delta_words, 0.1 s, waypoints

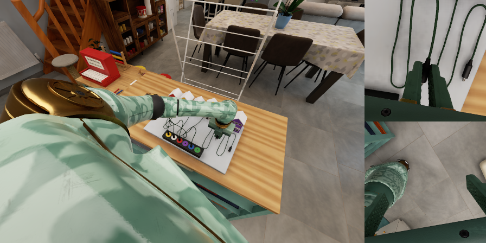R 559 254 -244, 0 100 0, 67 0 -74, 110. L 187 612 384, 6 100 7, 85 -1 -53, 11. Base. Head 48 52. Camera 698, 0 79 61, 100 0 0

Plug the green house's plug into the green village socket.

R left 1 up 1 tipaway 0 L up 65 tipaway 11 tipright 6 close 11 B500500500 E499500
